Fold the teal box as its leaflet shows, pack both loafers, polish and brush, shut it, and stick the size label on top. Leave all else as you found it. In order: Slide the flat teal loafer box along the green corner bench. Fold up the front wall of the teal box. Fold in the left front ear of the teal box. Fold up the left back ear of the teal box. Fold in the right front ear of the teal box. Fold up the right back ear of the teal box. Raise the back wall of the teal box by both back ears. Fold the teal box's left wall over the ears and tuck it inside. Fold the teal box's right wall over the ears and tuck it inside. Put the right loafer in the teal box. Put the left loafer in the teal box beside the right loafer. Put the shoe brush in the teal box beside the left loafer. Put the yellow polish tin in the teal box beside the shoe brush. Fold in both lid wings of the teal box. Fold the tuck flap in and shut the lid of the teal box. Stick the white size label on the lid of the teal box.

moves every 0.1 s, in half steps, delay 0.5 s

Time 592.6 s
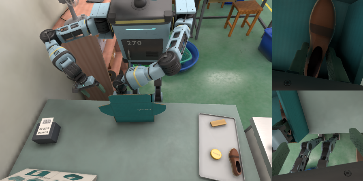C552 R416695396534594491406534505110e352634462 L456729389499597478400500506033e526641398

L503442505e508458492
L501418511e511440490
L508410517500500500505e517438490
L538426512
L573452504500500500505
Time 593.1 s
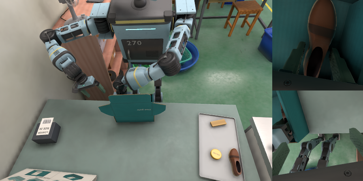C552 R416695396534594491406534505110e352634462 L456730389499598478400500506045e526642398

L596478498
L602490495500500500506e593474485
L605496494e593476491
L605496494501500498506e596480498
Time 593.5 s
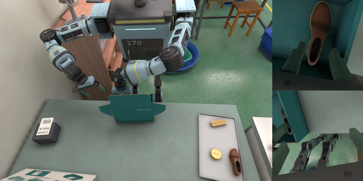C552 R416695396534594491406534505110e352634462 L457717391499597478400500506045e529631395

L605496494e598482505
L605496494501500498505e600484511
L607498495e603486518
L605496494500500500506e603486527
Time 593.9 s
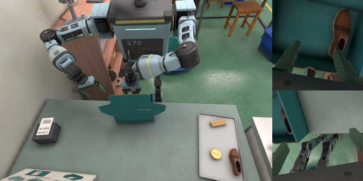C552 R416695396534594491406534505110e352634462 L476707391498597477400500506060e547623391

L604498490e603490533
L604496481501500498503e601490541
L600498472501502498500e596494545
L597496461500502500503e586494551
